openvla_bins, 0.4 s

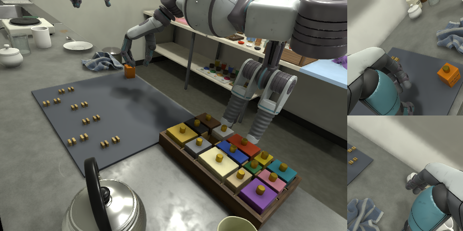R -358 -499 974, -10 82 57, -76 30 -57, 119, tips 21 -14 152, 30 130 154, 6 130 155. L -131 -206 836, -11 82 56, 98 0 18, 28, tips 21 -34 153, 34 -82 155, 9 -82 154. Base. Camera 1339, 10 -82 -56

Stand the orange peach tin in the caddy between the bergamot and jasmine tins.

128 128 128 128 128 128 255 128 128 128 128 128 128 128 128 128 96 94 181 129 126 126 59 128 128 128 128 128 128 128 128 128 128 128 128
